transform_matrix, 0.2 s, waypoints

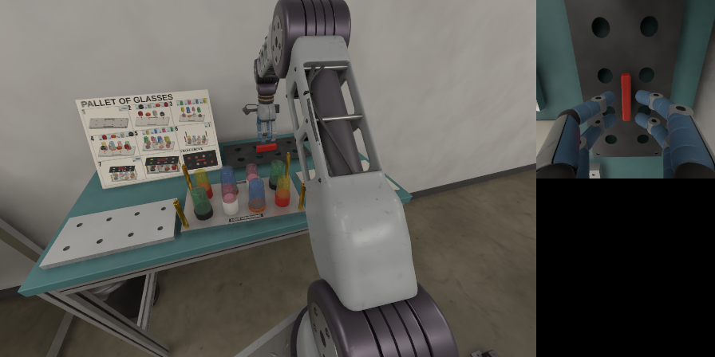R 947 -227 76, 0 0 -100, 97 -25 0, 28, tips 18 -22 147, 18 22 147, -18 22 146, -18 -22 146. Base. Camera 300 146 467, 66 -39 -64, -51 -86 0
matrix: 0.247 0.969 0.001 0.947 0.969 -0.247 0.004 -0.227 0.004 0.000 -1.000 0.076; gripper: 0.028; thumb: 0.018 -0.022 0.147; index: 0.018 0.022 0.147; middle: -0.018 0.022 0.146; ring: -0.018 -0.022 0.146
base: 0.000 0.000 0.000

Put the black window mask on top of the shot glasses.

matrix: 0.250 0.968 0.004 0.948 0.968 -0.250 0.001 -0.230 0.002 0.004 -1.000 0.065; gripper: 0.027; thumb: 0.018 -0.022 0.146; ring: -0.018 -0.021 0.146
